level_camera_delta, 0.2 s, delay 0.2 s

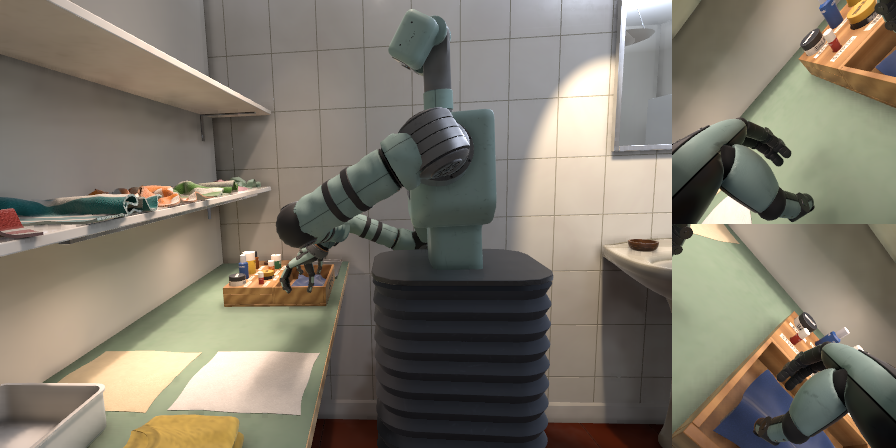R -98 332 1315, -3 100 1, -100 -3 9, 43, tips 13 11 105, 18 67 105, 3 67 105. L -115 333 1125, -4 100 1, 99 4 -10, 43, tips 13 -11 104, 18 -67 105, 4 -67 105. Base. Camera 438, -1 14 99, 100 4 0

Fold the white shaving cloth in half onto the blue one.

R493506422500501500494t500503500i500498500m500499500 L493506422499501500493t500497500i500502500m500502500 B500500500
